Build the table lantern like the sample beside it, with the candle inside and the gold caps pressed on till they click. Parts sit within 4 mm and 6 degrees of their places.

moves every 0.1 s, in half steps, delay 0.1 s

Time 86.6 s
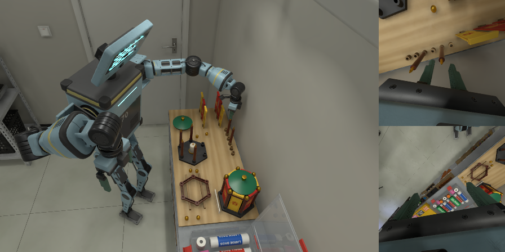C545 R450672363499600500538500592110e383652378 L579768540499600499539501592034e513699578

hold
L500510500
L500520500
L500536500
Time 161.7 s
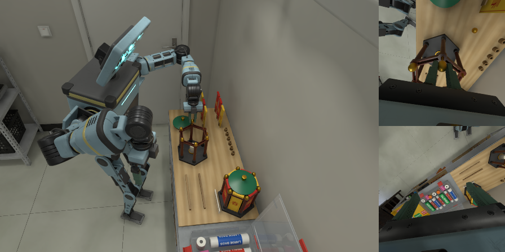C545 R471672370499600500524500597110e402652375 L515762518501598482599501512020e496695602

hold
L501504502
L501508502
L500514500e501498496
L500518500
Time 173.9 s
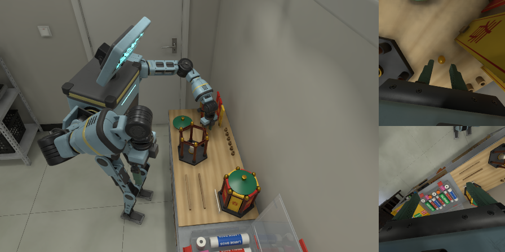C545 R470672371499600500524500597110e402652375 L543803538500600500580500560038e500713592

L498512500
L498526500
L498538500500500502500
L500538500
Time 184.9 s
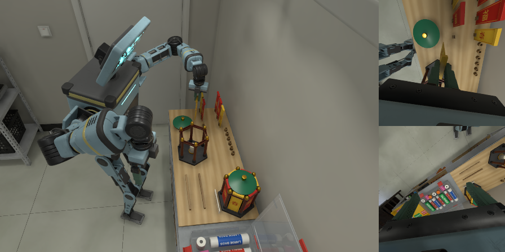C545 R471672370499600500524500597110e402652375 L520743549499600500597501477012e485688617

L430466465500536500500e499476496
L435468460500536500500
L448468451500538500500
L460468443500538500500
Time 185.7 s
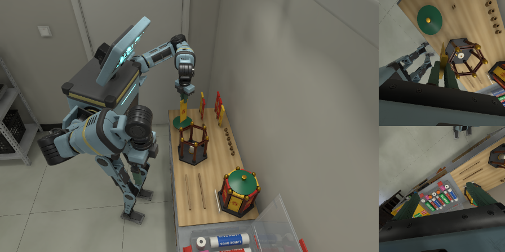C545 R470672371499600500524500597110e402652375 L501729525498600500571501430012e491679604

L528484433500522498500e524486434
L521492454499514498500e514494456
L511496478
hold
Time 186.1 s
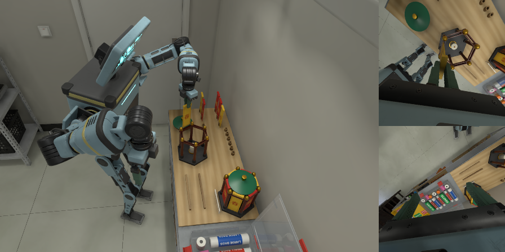C545 R471672370499600500524500597110e402652375 L506726512499600500560500420012e497675590

L502498500500500500500
hold
L500500500
L500504500
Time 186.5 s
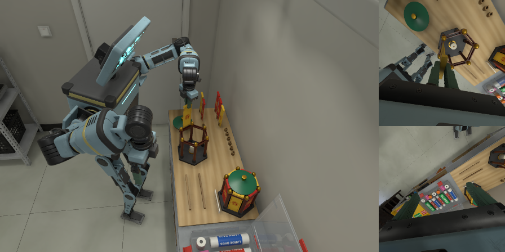C545 R471672370499600500524500597110e402652375 L506726512499600500560500420012e497676589

L500510502
L500516502
L500522500
L500532500
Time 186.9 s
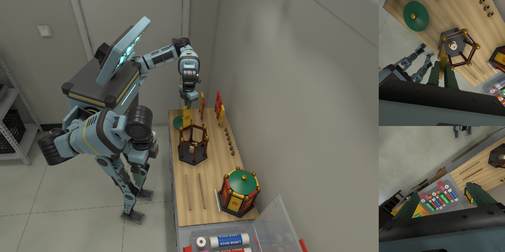C545 R471672371499600500524500597110e402652375 L506729512499600500560500420012e497677590

L500544500
L500560500
L500576500e508530500
L500590500
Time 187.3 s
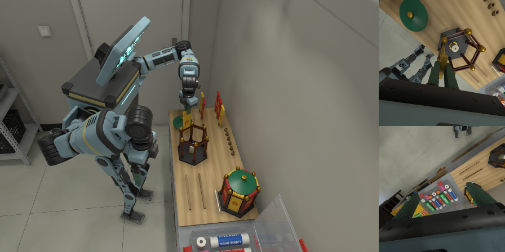C545 R471672370499600500524500597110e402652375 L506740512499600500560500420012e499681590

L500596500
L500594500
L500584500
L500566500e506528493
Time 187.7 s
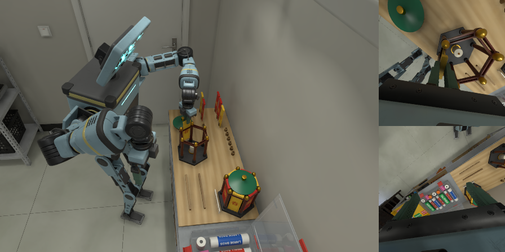C545 R471672370499600500524500597110e402652375 L506760512499600500560501420012e501691589

L500546500
L500528500
L500516500
L500506500
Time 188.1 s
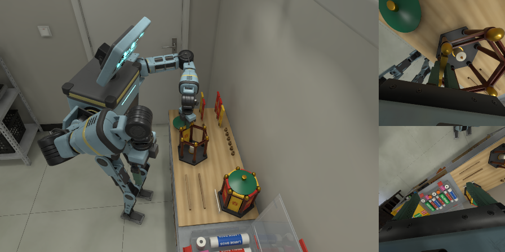C545 R471672370499600500524500597110e402652375 L506769512499600500560500420012e502696588

hold
hold
hold
L500486500
L500464500
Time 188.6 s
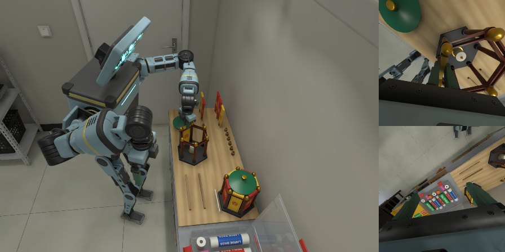C545 R471672370499600500524500597110e402652375 L506769512499600500560500420012e502696588

L500444500
L500436502
L500434500
L500436500e493462503
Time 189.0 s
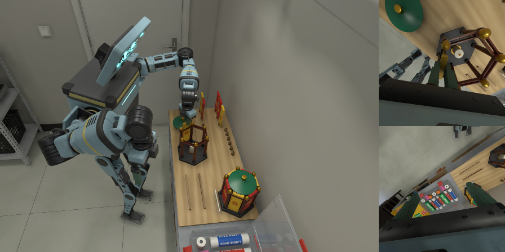C545 R470672371499600500524500597110e402652375 L506759512500600500560500420012e501691589

L500434500
L500434500
L500436500
L500436500
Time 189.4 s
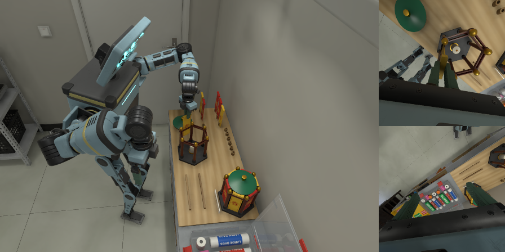C545 R471672370499600500524500597110e402652375 L506745512499600500560500420012e499684590

L500436500
L500440500e490468498
L500452500
L500470500
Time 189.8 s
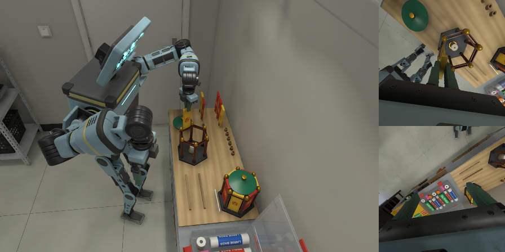C545 R471672371499600500524500597110e402652375 L506731513499600500560500420012e498678590

L500488500
hold
hold
hold
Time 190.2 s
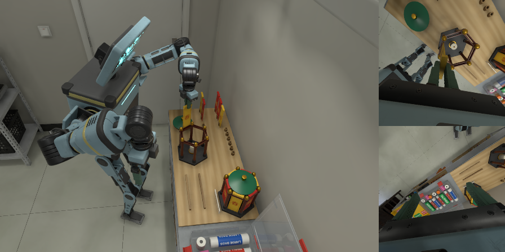C545 R471672370499600500524500597110e402652375 L506727512499600500560500420012e497676589

L500504500
L500510500
L500516500
L500522500
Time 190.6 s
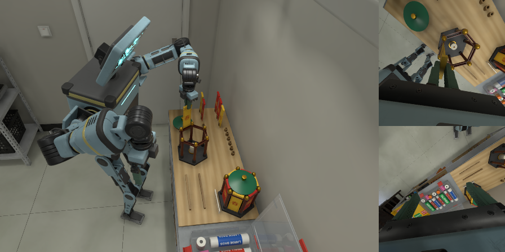C545 R471672371499600500524500597110e402652375 L506729512499600500560500420012e497677590

L500532500
L500546500
L500562500
L500578500e508530500
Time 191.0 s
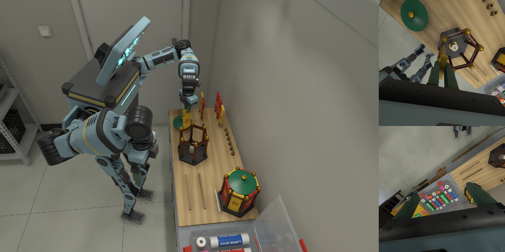C545 R470672370499600500524500597110e402652375 L506737512499600500560500420012e498680590

L500590500
L500594500
L500590500
L500582500
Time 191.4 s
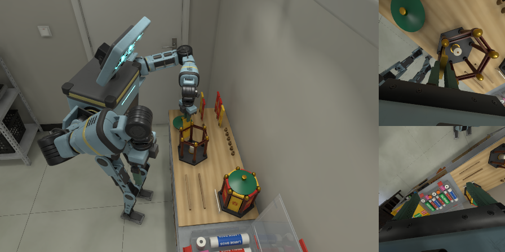C545 R471672370499600500524500597110e402652375 L506756512499600500560501420012e500688589

L500564500e505526495
L500544500
L500526500
L500514500
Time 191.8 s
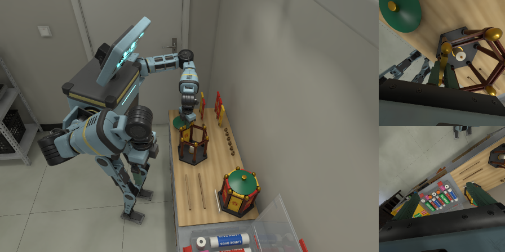C545 R471672370499600500524500597110e402652375 L506769512499600500560500420012e502696588

L500506500
hold
hold
L500486502
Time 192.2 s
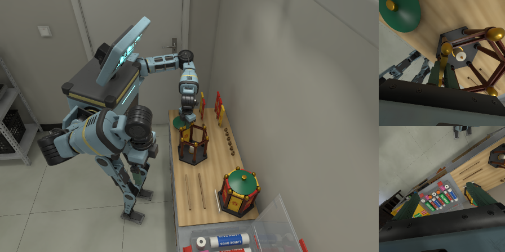C545 R470672371499600500524500597110e402652375 L506769512499600500560500420012e502696588

L500464502
L500444500
L500436500
L500434500
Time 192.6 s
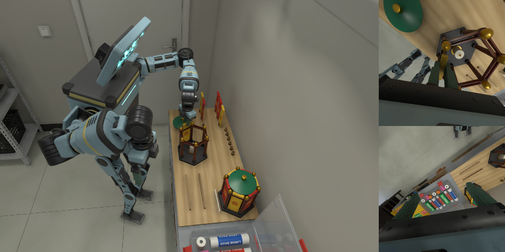C545 R471672371499600500524500597110e402652375 L506761513499600500560500420012e501693589

L500436500e493464503
L500436498e492462500
L500434498
L500434500
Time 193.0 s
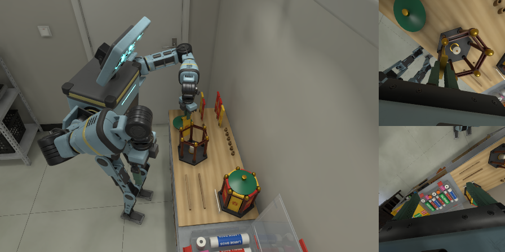C545 R471672371499600500524500597110e402652375 L506747512499600500560500420012e500686589

L500436500
L500436500
L500440500
L500452500
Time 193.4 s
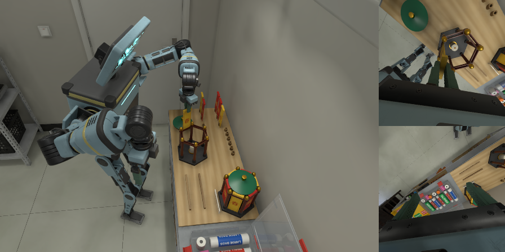C545 R471672370499600500524500597110e402652375 L506733512499600500560500420012e498680590

L500468500
L500484500
Le498490500
hold
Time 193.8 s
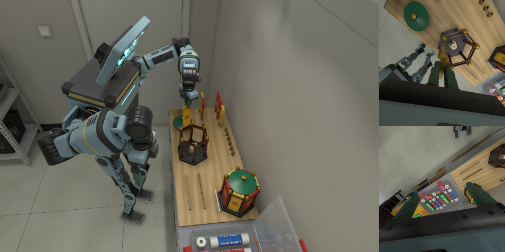C545 R471672371499600500524500597110e402652375 L506727512499600500560500420012e497676589

hold
hold
hold
L502506500
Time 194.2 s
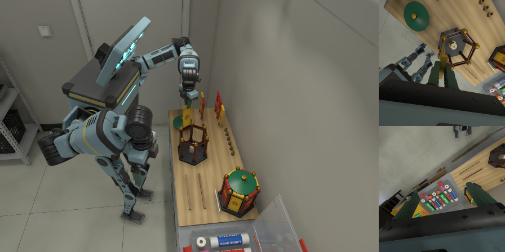C545 R470672371499600500524500597110e402652375 L506727512499600500560500420012e497676589

L502512500
L500518500500500498500
L500522500
L500532502
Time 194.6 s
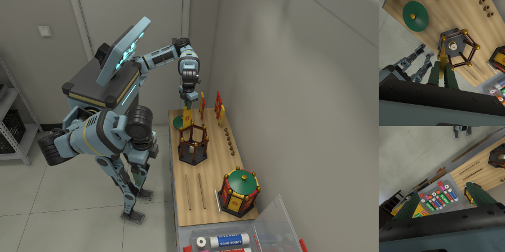C545 R471672370499600500524500597110e402652375 L506730512500600500560500420012e498677589

L500544502
L498560500
L500576498e508532500
L500590500e509538498
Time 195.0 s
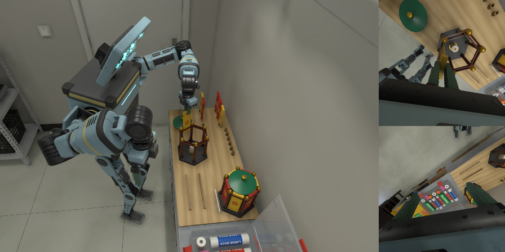C545 R471672371499600500524500597110e402652375 L506741512500600500560500420012e499681590

L500596500e509544496
L500594500e509546496
L500582500e507540496
L500562500
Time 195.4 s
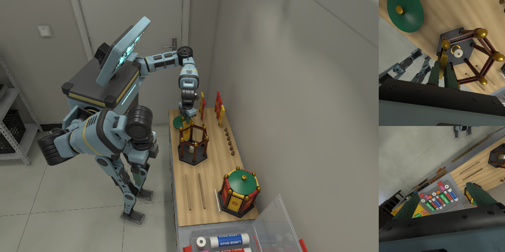C545 R471672371499600500524500597110e402652375 L506761512500600500560500420012e501690589

L498542500
L500526500
L500516500
hold
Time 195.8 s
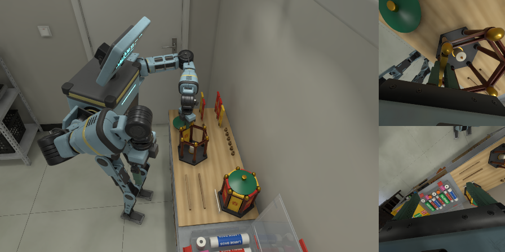C545 R470672371499600500524500597110e402652375 L506769512500600500560500420012e502696588

hold
hold
hold
L500500500
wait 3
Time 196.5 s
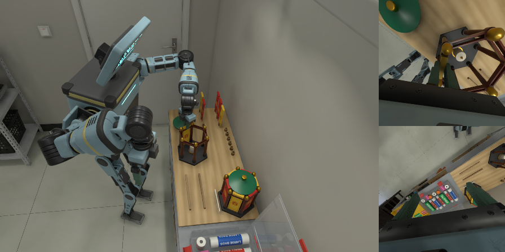C545 R471672370499600500524500597110e402652375 L506769512500600500560500420012e502696588

L500500500500500500520
hold
hold
hold
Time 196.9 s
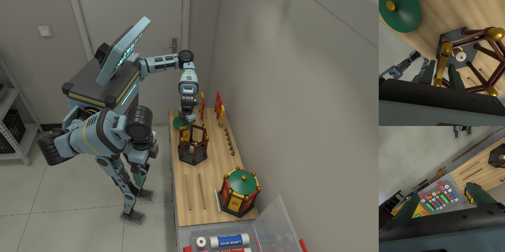C545 R471672370499600500524500597110e402652375 L506769512500600500560500420032e502696588

L500494500
L500478500
L507460506500496500500
L523450518500490502497
